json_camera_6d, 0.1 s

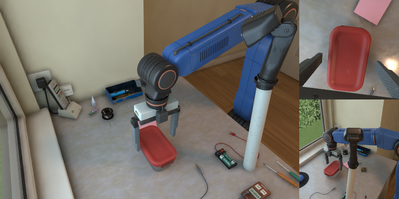R 20 138 760, -1 77 64, 89 -29 36, 128. Camera 1418, 1 -78 -63
{"arm": {"position": [0.020, 0.138, 0.760], "rotation": [-0.462, -0.565, 0.684, 0.887, -0.289, 0.360], "gripper": 0.128}}

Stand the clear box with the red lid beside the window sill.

{"arm": {"position": [0.020, 0.148, 0.768], "rotation": [-0.446, -0.570, 0.691, 0.895, -0.279, 0.348], "gripper": 0.128}}
